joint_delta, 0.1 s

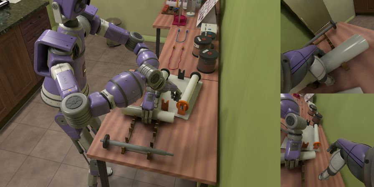R joints 83 67 -67 110 84 -61 3, 464 -227 234, 0 0 -100, 78 63 0, 83, tips 15 -2 124, 21 95 125, 4 95 125, -13 96 122. L joints 72 15 -89 83 87 -51 -42, 378 -107 19, 0 0 -100, 19 98 0, 69, tips 15 -4 124, 21 -89 125, 4 -89 125, -13 -89 121. Torso joints 527. Base. Camera 409 -1053 954, -5 77 -64, 100 6 -1

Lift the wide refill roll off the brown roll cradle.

R500500500500500500500492t500505500i500494500m500494500r501494500 L500501500501499500501491t500493500i500506500m500505500r500506500
